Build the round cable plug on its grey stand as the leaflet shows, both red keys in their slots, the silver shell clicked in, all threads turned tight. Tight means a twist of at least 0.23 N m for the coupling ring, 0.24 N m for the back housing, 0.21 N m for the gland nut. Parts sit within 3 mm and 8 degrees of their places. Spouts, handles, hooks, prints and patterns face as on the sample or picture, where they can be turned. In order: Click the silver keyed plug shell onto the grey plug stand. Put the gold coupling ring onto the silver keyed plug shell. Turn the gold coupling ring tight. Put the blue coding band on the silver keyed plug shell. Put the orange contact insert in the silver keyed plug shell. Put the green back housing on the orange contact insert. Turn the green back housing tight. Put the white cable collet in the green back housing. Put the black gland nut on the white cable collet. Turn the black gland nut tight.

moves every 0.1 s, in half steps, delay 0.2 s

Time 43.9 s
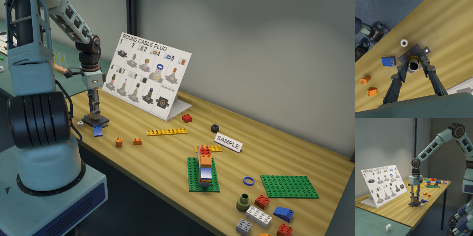C531 R423656509501600500451501587042e409528445

R498500502500504502512
hold
R500500500500502500500
hold
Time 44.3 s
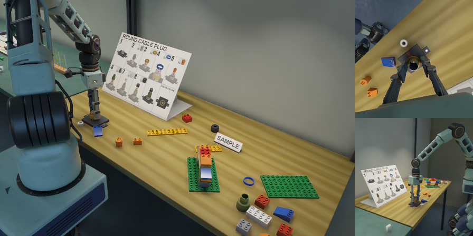C531 R423656510500600500452500588053e409528446

hold
hold
R502484498
R502466498
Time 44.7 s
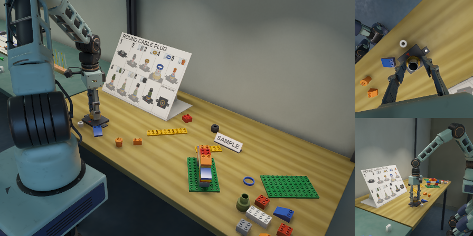C531 R423656510500600500452500588054e409528446

R502440498
R506422497500498500500
R524414485
R544420471
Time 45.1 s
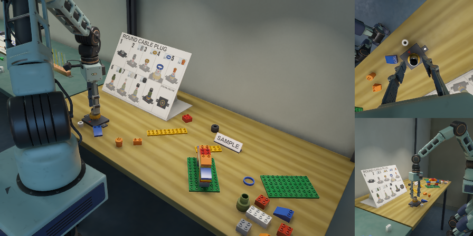C531 R424644509500600500452500588054e410522440

R566436460e528458455
R581456450e531464462
R590474445
R590484445
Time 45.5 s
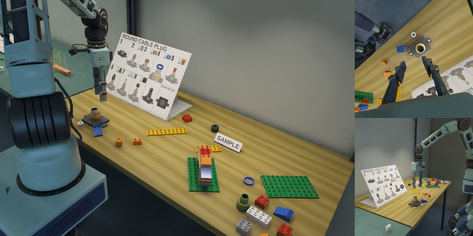C531 R437630501500600500452500587054e416512430

R590488445
R590488443500498498500
R590490445
R590490445
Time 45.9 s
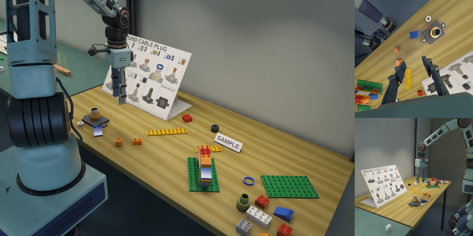C531 R457627489500600501451499587054e425507424

R591490447498500500500
R593490449
R595490448e529500498
R595490450
